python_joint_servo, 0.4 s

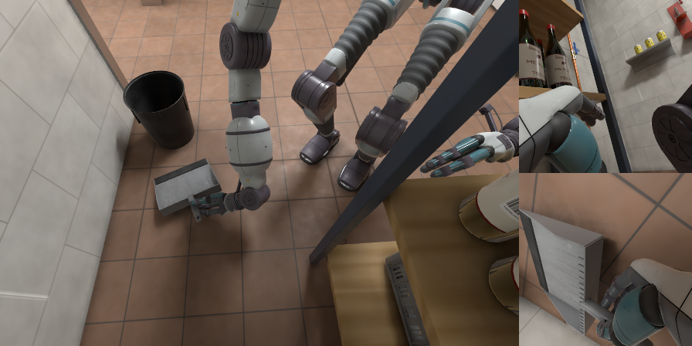R joints 55 15 -69 51 -33 -70 -51, 593 -271 106, 69 -72 3, 0 -4 -100, 17, tips 22 49 153, 30 90 154, 5 83 153. L joints -32 29 2 115 4 50 23, 204 254 459, 67 -48 -56, -62 5 -78, 119, tips 21 14 152, 30 -130 154, 6 -130 154. Torso joints 196. Camera 703 155 978, -37 -33 -87, -66 75 -1
right.servo_j([0.957, 0.260, -1.198, 0.891, -0.575, -1.220, -0.893])
right.gripper.move(0.017)
right.move_thumb(0.022, 0.049, 0.153)
right.move_index(0.030, 0.090, 0.154)
right.move_middle(0.005, 0.083, 0.153)
left.servo_j([-0.563, 0.507, 0.039, 2.008, 0.073, 0.879, 0.400])
left.gripper.move(0.119)
left.move_thumb(0.021, 0.014, 0.152)
left.move_index(0.030, -0.130, 0.154)
left.move_middle(0.006, -0.130, 0.154)
torso.move(0.196)

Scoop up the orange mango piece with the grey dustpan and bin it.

right.servo_j([0.957, 0.253, -1.197, 0.861, -0.579, -1.174, -0.859])
right.gripper.move(0.002)
right.move_thumb(0.019, 0.072, 0.143)
right.move_index(0.030, 0.073, 0.150)
right.move_middle(0.007, 0.074, 0.149)
left.servo_j([-0.562, 0.507, 0.039, 2.007, 0.073, 0.880, 0.400])
left.move_thumb(0.021, 0.013, 0.152)
